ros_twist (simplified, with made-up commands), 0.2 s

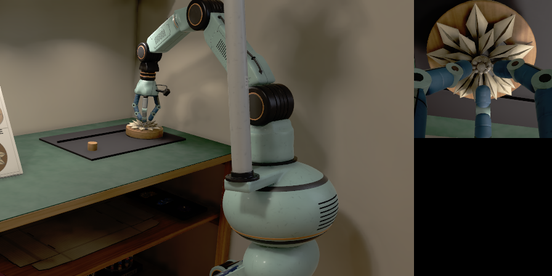R 560 -94 78, 1 0 -100, 33 95 1, 26, tips 0 -22 147, 18 11 147, -18 10 147. Base. Camera -804 1252 518, 60 -76 -25, -77 -63 9

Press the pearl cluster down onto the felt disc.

twist: {linear: {x: 0.012, y: 0.034, z: 0.016}, angular: {x: 0.42, y: -0.15, z: 0.00}}
gripper: {position: 0.026}
thumb: {thumb_x: 0.000, thumb_y: 0.000, thumb_z: 0.000}
index: {index_x: 0.000, index_y: 0.000, index_z: 0.000}
middle: {middle_x: 0.000, middle_y: 0.000, middle_z: 0.000}
cmd_vel: {linear: {x: 0.000, y: 0.000}, angular: {z: 0.00}}
